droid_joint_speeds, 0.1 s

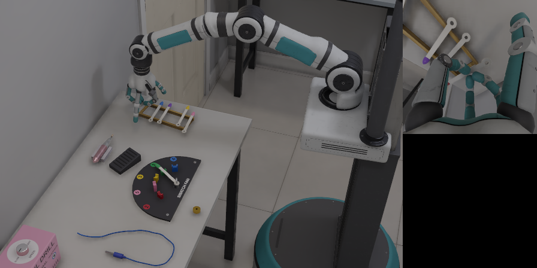R joints -1 60 56 0 62 16, 776 13 857, 3 0 -100, 97 -25 3, 8, tips 0 -12 133, 99 -32 140, 7 10 133, -7 10 132, -99 -32 140. Torso joints 648. Base. Camera 118 1764 2300, 18 -74 -65, -97 -24 0

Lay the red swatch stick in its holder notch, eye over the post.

[-0.24, -0.68, 1.03, -0.03, -0.79, -0.91, 1.00, 0.000, 0.000, 0.000, 0.000, 0.000, 0.000, 0.000, 0.000, 0.000, 0.000, 0.000, 0.000, 0.000, 0.000, 0.000, -0.001, 0.000, 0.000, 0.00]
